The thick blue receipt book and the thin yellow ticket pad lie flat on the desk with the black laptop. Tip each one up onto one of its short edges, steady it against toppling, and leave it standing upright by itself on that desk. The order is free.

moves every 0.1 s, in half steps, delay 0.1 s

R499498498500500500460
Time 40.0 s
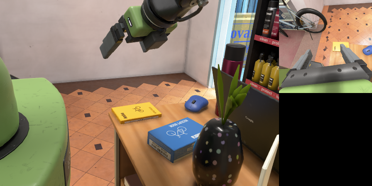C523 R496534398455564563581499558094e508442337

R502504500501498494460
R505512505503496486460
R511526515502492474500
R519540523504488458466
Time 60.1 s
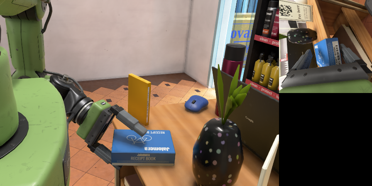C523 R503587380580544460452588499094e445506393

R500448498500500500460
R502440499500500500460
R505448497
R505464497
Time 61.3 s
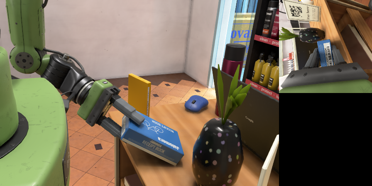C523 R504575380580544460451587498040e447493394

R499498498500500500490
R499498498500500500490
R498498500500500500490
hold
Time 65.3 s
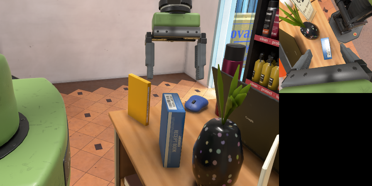C523 R523541385502591459400501497094e488450369

R500480502
R500492500500502500500
hold
hold
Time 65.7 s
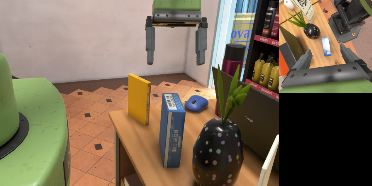C523 R523537386502591459400501498094e487450369

hold
hold
hold
hold
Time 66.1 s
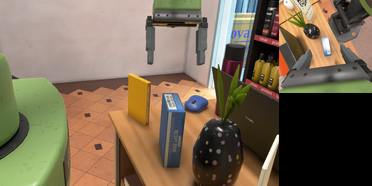C523 R523537386501591459400501498094e487450370

hold
hold
hold
hold
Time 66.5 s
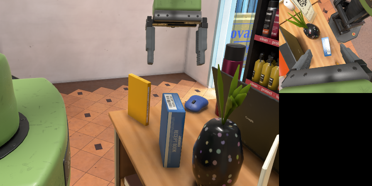C523 R523537386501591459400501498094e487450370

done
